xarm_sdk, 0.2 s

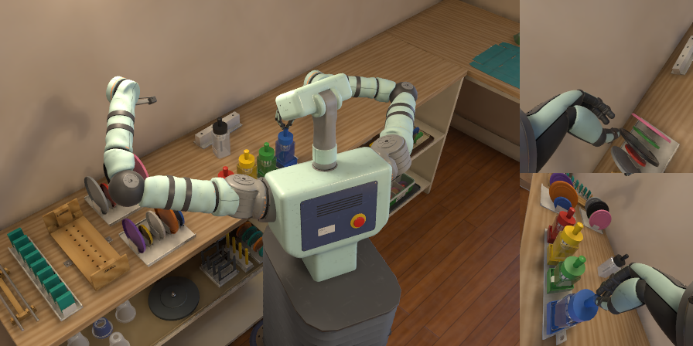R 480 -70 184, 1 0 -100, 48 87 1, 2, tips 13 33 104, 20 47 106, 6 48 105. L 480 463 341, 0 0 -100, -99 -14 0, 16, tips 13 -25 104, 20 -54 105, 5 -54 105. Base. Camera -902 561 1361, 68 -26 -68, -36 -93 0
right.set_servo_cartesian([480.1, -69.6, 184.2, 179.5, 0.6, 151.0])
right.set_gripper_position(17)
right.move_thumb(12.7, 33.2, 103.9)
right.move_index(19.6, 47.2, 105.8)
right.move_middle(5.7, 47.6, 104.9)
left.set_servo_cartesian([480.1, 462.8, 340.6, -179.9, -0.1, -81.8])
left.set_gripper_position(171)
left.move_thumb(12.9, -24.9, 104.3)
left.move_index(20.4, -53.8, 105.3)
left.move_middle(5.3, -53.7, 105.0)
base.move(0.0, 0.0, 0.0)

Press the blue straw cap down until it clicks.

right.set_servo_cartesian([480.9, -69.5, 176.5, 179.8, 0.3, 151.1])
right.set_gripper_position(213)
right.move_thumb(13.6, 20.6, 105.9)
right.move_index(19.6, 51.7, 104.8)
right.move_middle(5.7, 52.7, 105.9)
left.set_servo_cartesian([482.4, 463.2, 340.1, -180.0, -0.2, -81.8])
left.set_gripper_position(174)
left.move_thumb(13.0, -24.5, 104.1)
left.move_index(20.4, -54.0, 105.4)
